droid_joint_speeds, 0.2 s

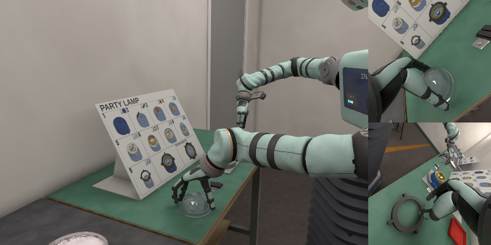R joints 20 93 -23 116 130 -57 -35, 400 -323 96, 0 0 -100, 38 93 0, 15, tips 13 20 104, 13 59 105, 6 36 63. L joints 60 53 -58 90 70 -58 44, 594 186 21, 0 0 -100, -91 41 0, 81, tips 13 11 103, 18 -86 105, 3 -89 105. Torso joints 220. Camera 582 876 401, 5 -97 -23, -100 -5 -1

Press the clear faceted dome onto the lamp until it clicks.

[0.00, 0.00, 0.00, 0.00, 0.00, 0.00, 0.00, 0.81, 0.000, 0.000, 0.000, 0.000, 0.000, 0.000, 0.000, 0.000, 0.000, 0.00, -0.01, 0.00, -0.01, 0.00, 0.01, -0.01, 0.08, 0.000, -0.013, 0.002, 0.000, 0.017, 0.004, 0.000, 0.016, 0.000, 0.000]
